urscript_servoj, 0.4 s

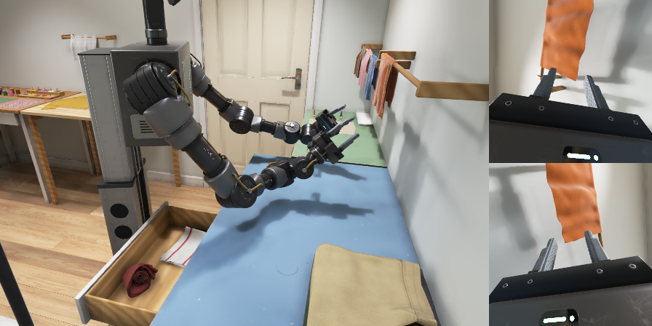R joints 31 -1 -50 69 50 23 -88, 685 -53 1060, 77 8 64, -64 21 74, 51. L joints 41 14 -34 53 4 50 -66, 753 153 1059, 57 -54 63, 64 -20 -75, 51. Torso joints 760. Base. Camera 246 -1049 1410, 7 90 -42, 100 -7 0
servoj([0.5403, -0.0248, -0.8788, 1.2015, 0.8779, 0.4030, -1.5307]) # right
rq_move(138) # right
servoj([0.7162, 0.2369, -0.5862, 0.9176, 0.0746, 0.8808, -1.1467]) # left
rq_move(138) # left
set_torso([0.760])
set_base([0.000, 0.000, 0.0000])

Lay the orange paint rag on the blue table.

servoj([0.5393, -0.0280, -0.8817, 1.2041, 0.8796, 0.4026, -1.5356]) # right
servoj([0.7092, 0.2446, -0.5841, 0.9347, 0.0749, 0.8735, -1.1450]) # left
set_base([0.028, -0.001, -0.0424])
